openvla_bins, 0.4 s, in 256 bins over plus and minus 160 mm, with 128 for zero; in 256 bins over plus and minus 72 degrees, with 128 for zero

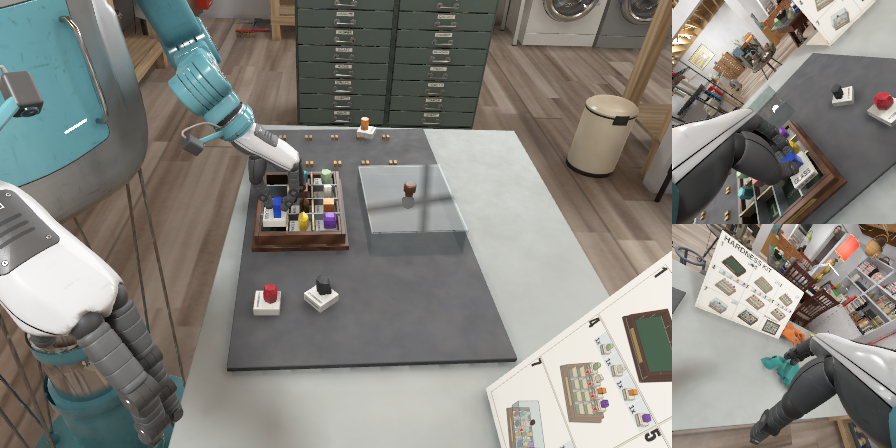R -158 98 339, -2 79 62, 85 34 -40, 96, tips 15 -12 123, 21 106 124, 4 106 125. L -98 -37 849, -3 78 62, -100 -2 -2, 9, tips 15 -35 124, 21 -59 125, 5 -58 125. Base. Camera 584, 2 -79 -62

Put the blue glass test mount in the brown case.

128 128 128 128 128 128 255 128 128 128 128 128 128 128 128 128 128 140 138 128 128 128 0 128 128 128 128 128 128 128 128 128 128 128 128
